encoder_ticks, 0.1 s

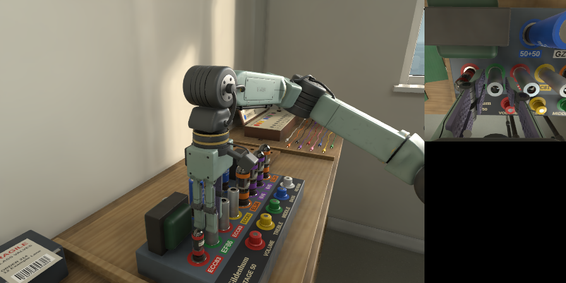R joints 18 112 -80 96 -67 97 -99, 638 279 131, 0 1 -100, 1 -100 -1, 33. Torso joints 607. Base. Camera 423 665 432, 45 -83 -32, -88 -48 -1
2251,3322,1143,3137,1286,3153,920,33,607,0,0,2048

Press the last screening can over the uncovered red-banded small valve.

2251,3323,1143,3137,1287,3154,920,36,607,0,0,2048
